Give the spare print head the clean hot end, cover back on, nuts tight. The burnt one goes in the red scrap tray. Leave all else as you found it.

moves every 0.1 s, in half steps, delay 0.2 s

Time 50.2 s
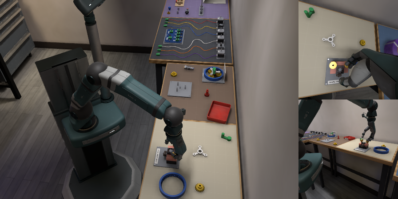C543 R505754445454582535565558450042t515517624i523574625m506574625e436678486

R493530490502376508500m502518502
R495530489503376507500i502519501
R499530487502378508500i502520501m501519502
R500530487502378508500
R504530485502376508500i502521500m501519502
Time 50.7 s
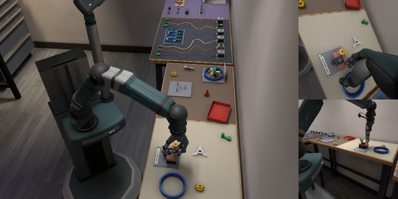C543 R505754440449581472573559534043t515517624i524574625m507575625e438679486

R507532486502376508500i503522500m501519502
R509532487501378506500
R511532491502378505500i503523500m501520502
R512532492502386505500
R510532493502426504500i503523499
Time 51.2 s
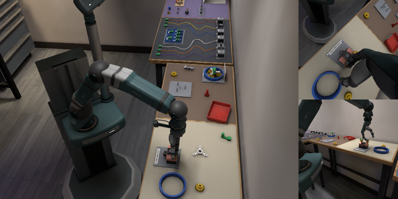C543 R509753437501579439501561579043t515517624i524575626m506576625e437677489

R506534495501470502500i503523499m501520502
R504534494i503524499
hold
R502530495501500502500i503524499m501521502
R501512497
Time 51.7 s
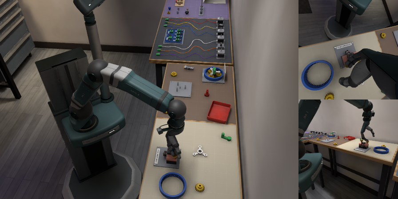C543 R511753437520579443474561575044t515517624i524576625m507576625e436677489

R500496500501508502500
R495494502500548500500i503523498m501519501
R489500505500594500500i502517498m500514500
R491508504500618500500i501510498m500507499
R491510504500622500500i500506499m500503500
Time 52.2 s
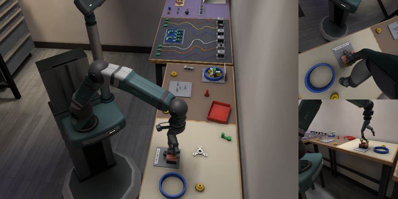C543 R509751437492580440510560579060t515517624i526593625m507590627e437678488

R490508502500622500500i498488501m499501500
R490506502500622500500i498482501m499499500
R494506505500624500500i498484501m499497501
R494506507500624500500i499488500m499494501
R496504506500624500500i498488500m499494501
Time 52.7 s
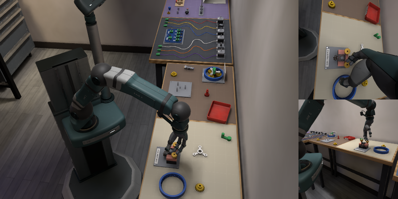C543 R505752441443580480575560526054t515517624i526586626m507586626e439680486

R496502506500622500500i497487499m500494500
R500500504499622498500i496488499m500495499
R502500504499624498500i496488498m500496499
R505498502499626498500i495489498m500498499
R508498503500624500500i499500500
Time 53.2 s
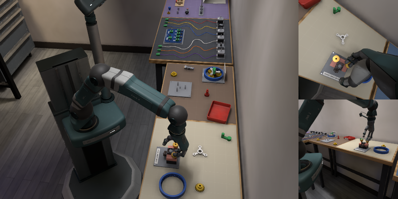C543 R506752446457580543557560444043t515517624i523572624m506578626e436678485

R511500506500622500500i501505501
R511500504500622500500i501506501
R511500499500622500500
R512500497500620500500
R509502496500620500500
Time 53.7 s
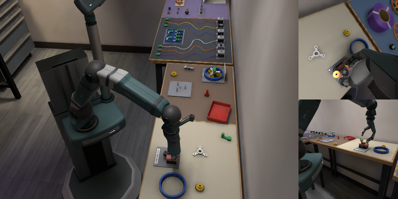C543 R511752447520580557474560425045t515517624i523576625m506577625e432676488

R508500494500622500500
R505500491500622500500
R504502489500612500500
R504514494500572500500
R504524498500520500500
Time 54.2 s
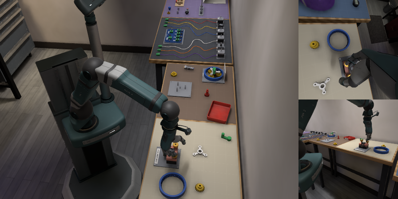C543 R514752443559580511422560485045t515517624i523577625m506577625e431674490

R502520504500456500500
R500516509500406500500i501503501
R499514512500382500500m501505501
R497512512500376500500i501506502m501506502
R495514509500374500500i501507501m501507502
